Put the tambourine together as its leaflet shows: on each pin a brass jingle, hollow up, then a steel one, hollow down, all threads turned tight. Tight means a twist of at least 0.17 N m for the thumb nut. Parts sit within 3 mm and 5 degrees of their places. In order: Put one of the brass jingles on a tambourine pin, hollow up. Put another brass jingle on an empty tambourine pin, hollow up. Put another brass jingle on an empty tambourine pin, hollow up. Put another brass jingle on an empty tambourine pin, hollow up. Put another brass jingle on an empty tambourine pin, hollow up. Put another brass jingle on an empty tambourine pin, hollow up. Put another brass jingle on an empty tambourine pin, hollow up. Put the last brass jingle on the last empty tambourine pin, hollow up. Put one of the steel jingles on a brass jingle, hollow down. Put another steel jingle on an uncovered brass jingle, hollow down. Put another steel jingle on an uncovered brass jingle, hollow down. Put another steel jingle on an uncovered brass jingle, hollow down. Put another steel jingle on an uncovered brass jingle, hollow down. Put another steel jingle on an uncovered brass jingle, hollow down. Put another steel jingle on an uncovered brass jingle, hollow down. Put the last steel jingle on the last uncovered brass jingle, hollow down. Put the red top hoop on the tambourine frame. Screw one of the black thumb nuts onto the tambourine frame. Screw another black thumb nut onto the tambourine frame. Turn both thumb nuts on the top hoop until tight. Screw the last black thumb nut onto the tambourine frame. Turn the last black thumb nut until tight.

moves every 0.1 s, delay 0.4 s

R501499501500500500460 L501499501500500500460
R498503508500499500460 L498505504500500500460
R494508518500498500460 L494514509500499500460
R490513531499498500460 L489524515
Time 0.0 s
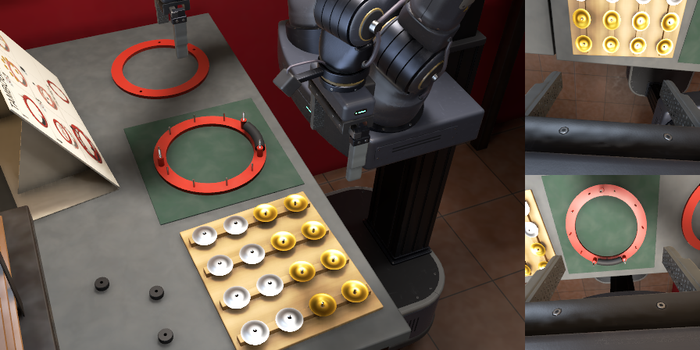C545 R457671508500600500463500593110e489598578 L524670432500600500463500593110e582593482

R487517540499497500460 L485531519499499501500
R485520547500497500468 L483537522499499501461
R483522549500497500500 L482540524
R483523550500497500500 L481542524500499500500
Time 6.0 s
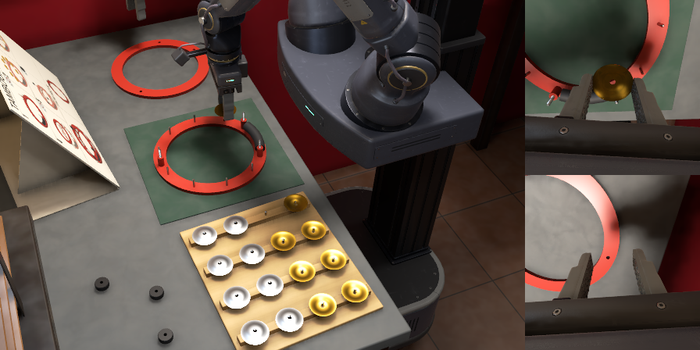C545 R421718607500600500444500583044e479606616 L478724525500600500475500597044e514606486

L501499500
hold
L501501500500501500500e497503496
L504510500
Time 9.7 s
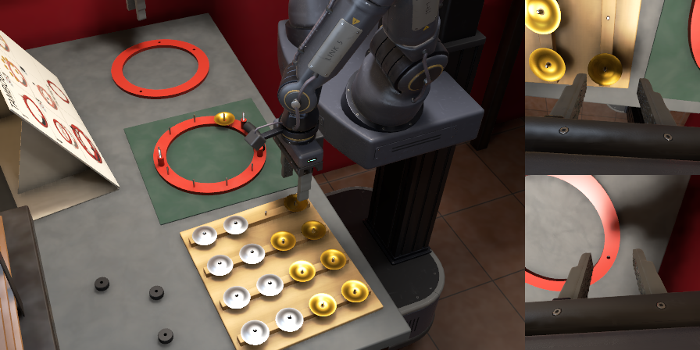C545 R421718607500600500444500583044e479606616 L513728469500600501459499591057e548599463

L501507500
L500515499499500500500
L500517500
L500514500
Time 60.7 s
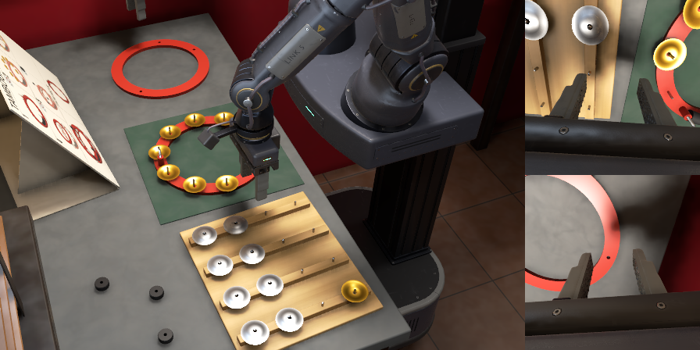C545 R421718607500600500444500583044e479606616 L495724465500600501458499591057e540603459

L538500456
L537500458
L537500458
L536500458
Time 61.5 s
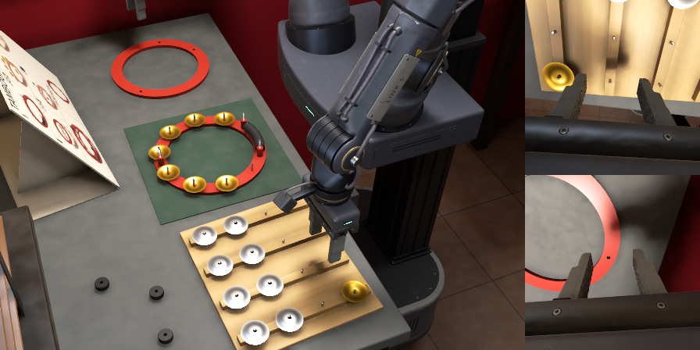C545 R421718607500600500444500583044e479606616 L526724430499600500458499591057e562601456

L506510494
L503503498
hold
hold
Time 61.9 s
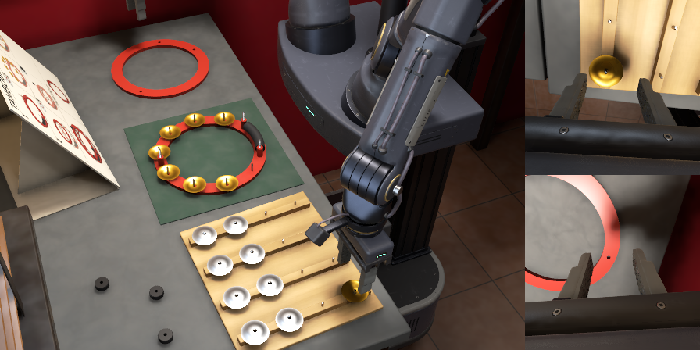C545 R421718607500600500444500583044e479606616 L536728418499600500458499591057e565604452

L500507501
L500515501
L500517501
L500514500
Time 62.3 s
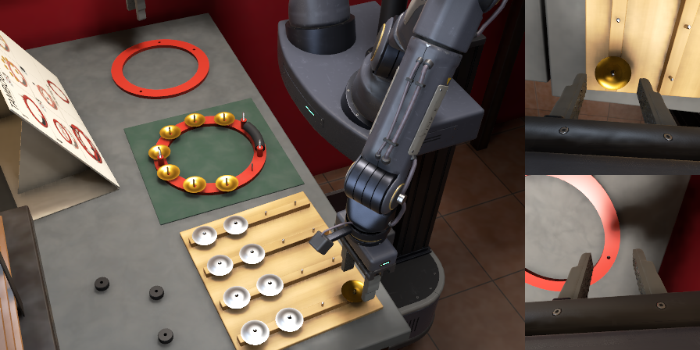C545 R421718607500600500444500583044e479606616 L537730417500600500458500591057e565606449

L500508500
hold
hold
L501499501500500500483
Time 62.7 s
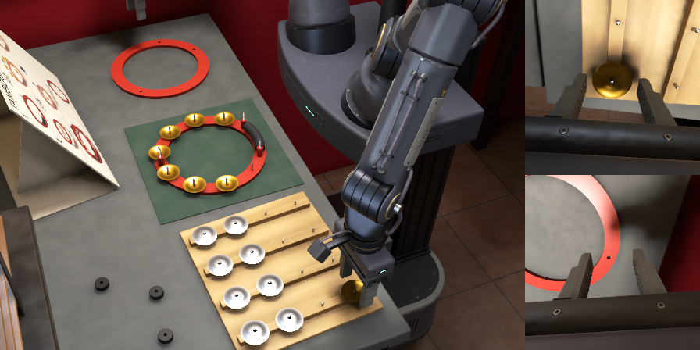C545 R421718607500600500444500583044e479606616 L537736417500600500458500591057e563608446

hold
hold
hold
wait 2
L501497501
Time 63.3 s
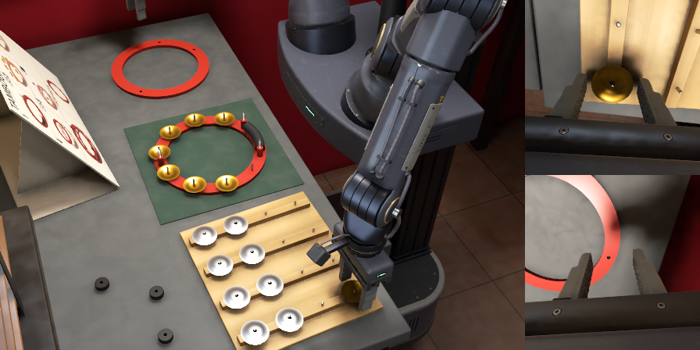C545 R421718607500600500444500583044e479606616 L537737417500600500458500591057e562610445

L501488501
L499477502
L494468511500499500500
L487468523500498500500
L479478536
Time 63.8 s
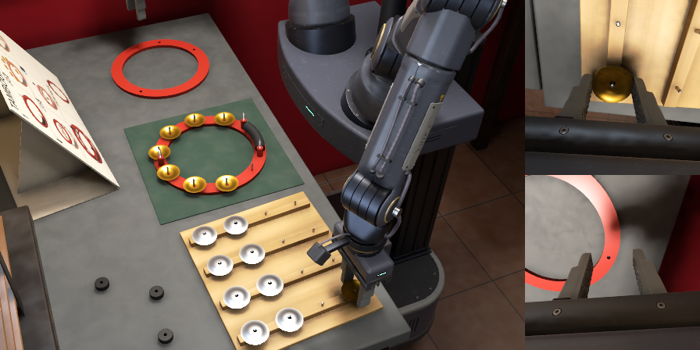C545 R421718607500600500444500583044e479606616 L537736417500600500458500591043e562609445

L474491544500498500500
L472498547
L473500547501498500500
L472501548
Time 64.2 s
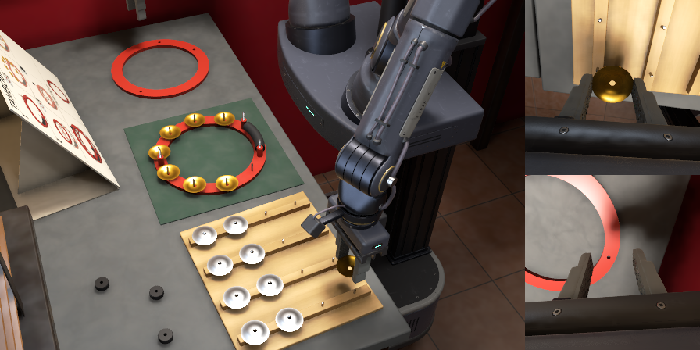C545 R421718607500600500444500583044e479606616 L533725423500600500456500590044e565603454

L472501548500498501500
L472500547500498501500
L472500548500497500500
L472500548
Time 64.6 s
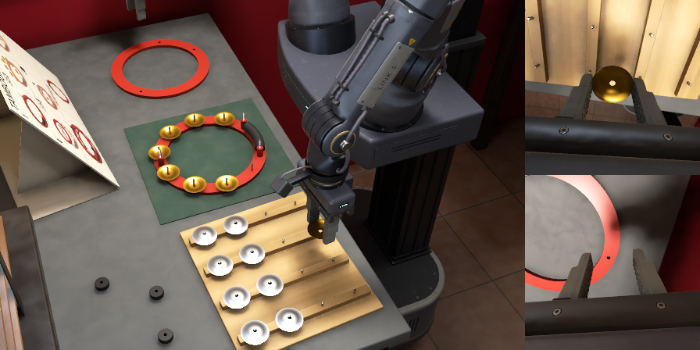C545 R421718607500600500444500583044e479606616 L522724442500600500454500589044e562599459

L473501548501498500500e471504502
L473501548501498501500e469505504
L474500545501497501500e468505507
L475500542
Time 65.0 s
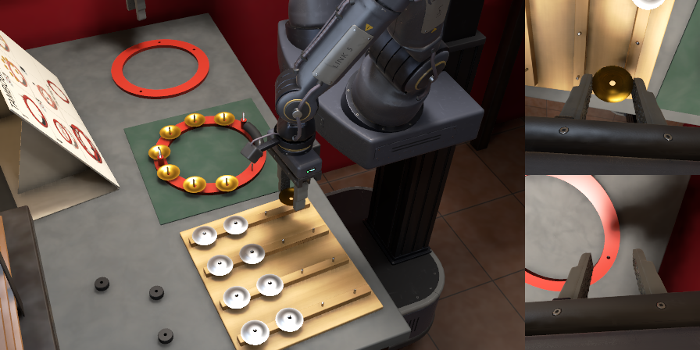C545 R421718607500600500444500583044e479606616 L511724459500600499452501588044e553599460

L479500536500498500500
L483500529500498500500
L487500522500498500500
L494500512
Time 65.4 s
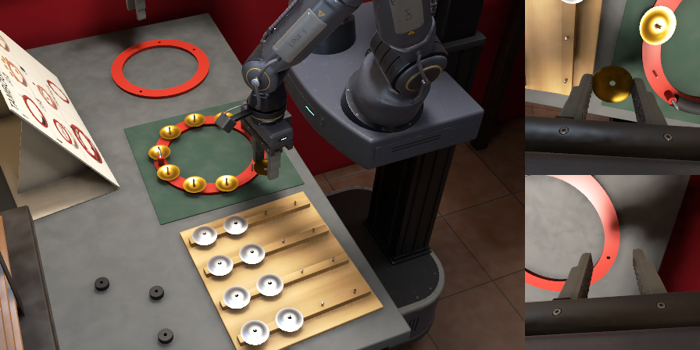C545 R421718607500600500444500583044e479606616 L498724481500600500449500586044e540601462

hold
L501499500501500501500
hold
hold
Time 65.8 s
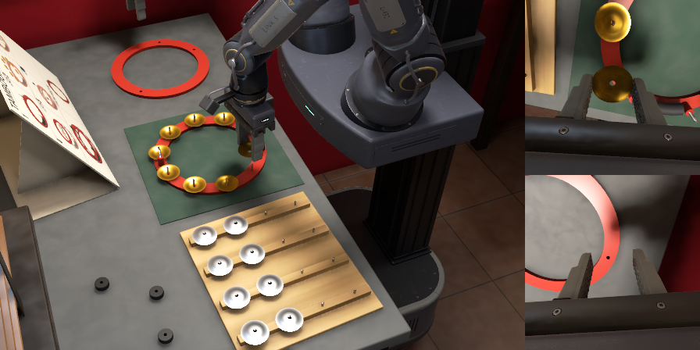C545 R421718607500600500444500583044e479606616 L491725492500600499447501585044e530602467

hold
hold
hold
L501500499
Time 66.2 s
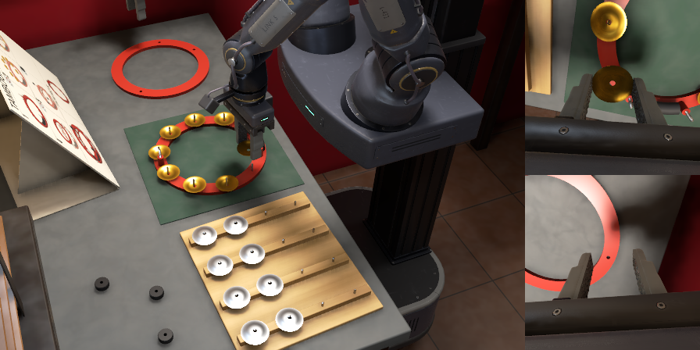C545 R421718607500600500444500583044e479606616 L491724493500600500447500585044e530602467

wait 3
L504510501
L506520503
L506527503
L504527502
L503523500
L501517500500500500513
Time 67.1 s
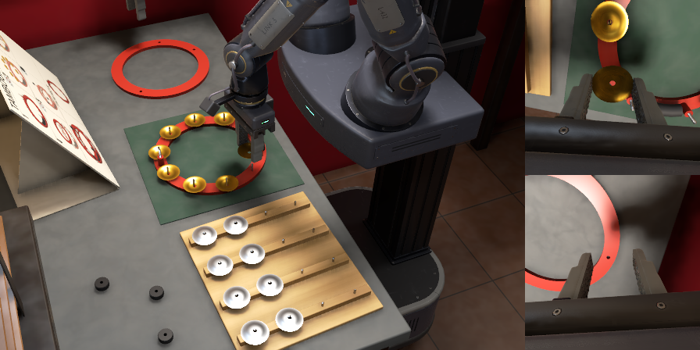C545 R421718607500600500444500583044e479606616 L492727493500600500447500585044e529603467

L501509500
hold
hold
hold
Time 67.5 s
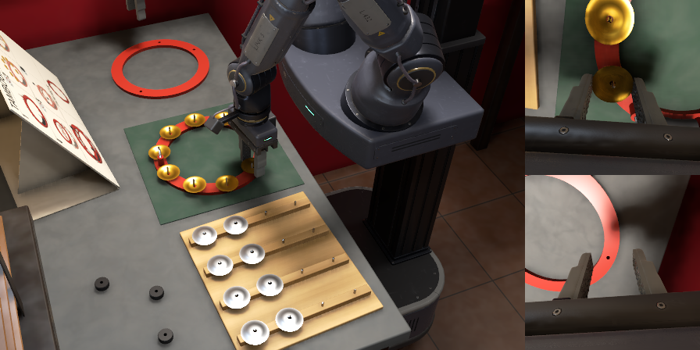C545 R421718607500600500444500583044e479606616 L493738493500600500447500585044e518608471

hold
L501497500
L501488500
L501476498
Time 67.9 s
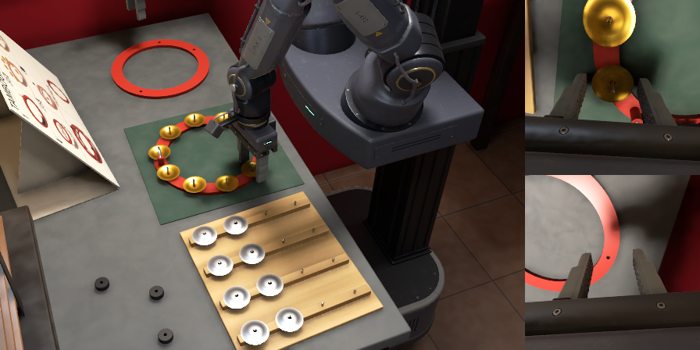C545 R421718607500600500444500583044e479606616 L493739493500600500447500585057e516609472

L499467490500501500500
L497465479500503500500
L494476465500504500500
L492489453500504500500
L491498447500504500500
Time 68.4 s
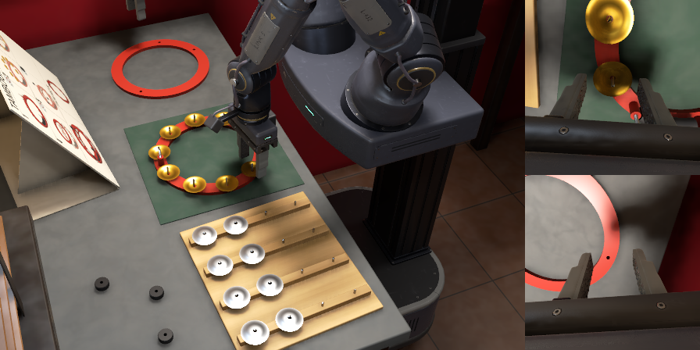C545 R421718607500600500444500583044e479606616 L493735493500600500447500585057e521606470

L491501446500504500500
L492504451499505500500e506512479
L494507460499504500500e501513482
L496512471499503500500
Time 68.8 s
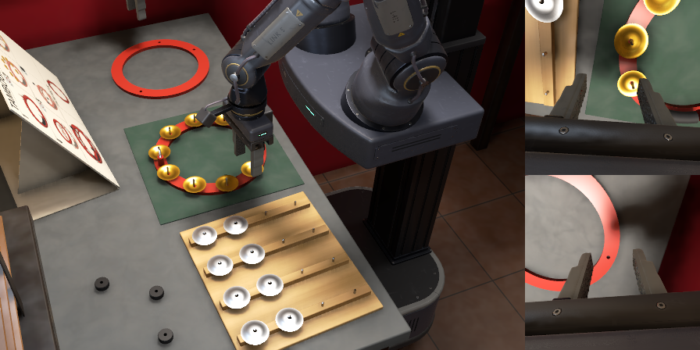C545 R421718607500600500444500583044e479606616 L491725483500600500451500587057e534603462

L497514481
L499510491
hold
hold
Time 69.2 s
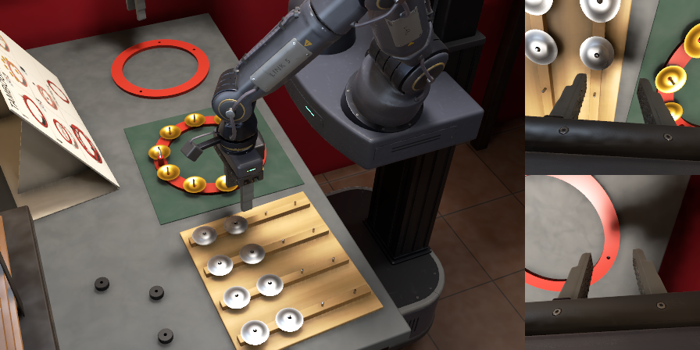C545 R421718607500600500444500583044e479606616 L487726460500600500457500590057e537608454

hold
hold
hold
L500509500
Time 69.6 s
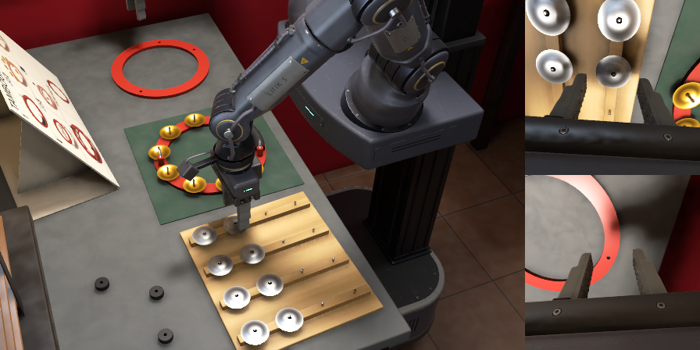C545 R421718607500600500444500583044e479606616 L486730455500600500458500591057e535611451

L499517500501500501500
L499520500
L500516500
L501509501
hold
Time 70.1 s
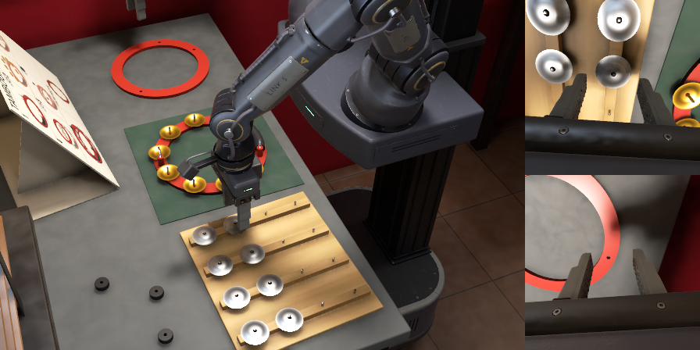C545 R421718607500600500444500583044e479606616 L486730455500600499458501591057e534611451

L501499500
L501499500500500500483
hold
hold
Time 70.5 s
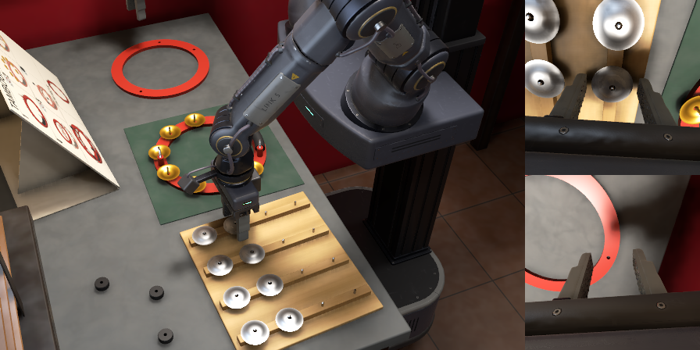C545 R421718607500600500444500583044e479606616 L485738455499600500458499591057e530615449

hold
hold
hold
L501497500
L501487500
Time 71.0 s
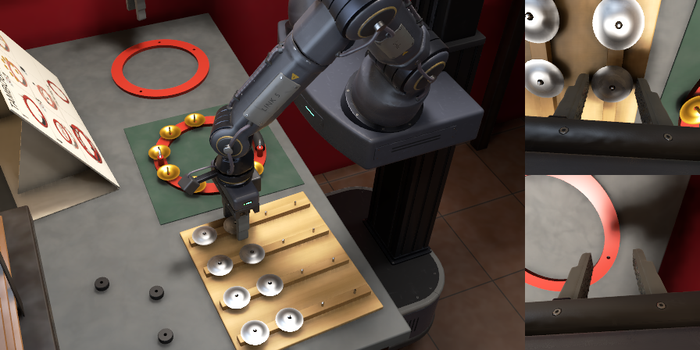C545 R421718607500600500444500583044e479606616 L485738455500600500458499591044e530615449

L500476502500501500500
L499467511500502500500
L498466524500503500500
L496476539500504500500
L494489551500504500500
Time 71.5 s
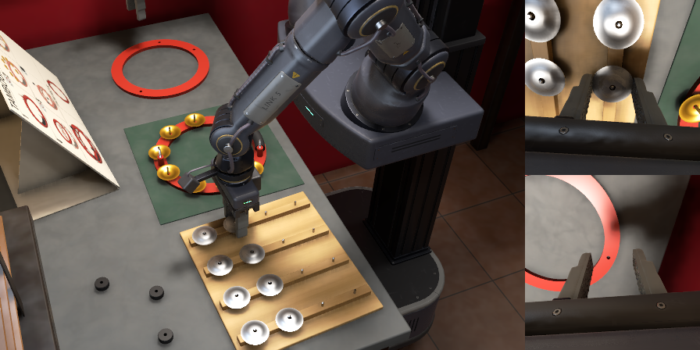C545 R421718607500600500444500583044e479606616 L485736455500600500458500591044e531614450

L493497556500504500500
L493500556500504500500
L494500557500504500500e475502518
L494500556500504500500
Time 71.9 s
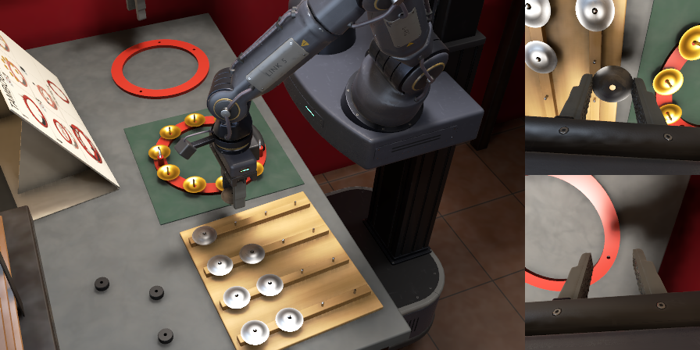C545 R421718607500600500444500583044e479606616 L484724464499600500461500592044e536607455

L494501556501504500500
L494501555501504500500
L493500556501504500500
L494500554500504500500
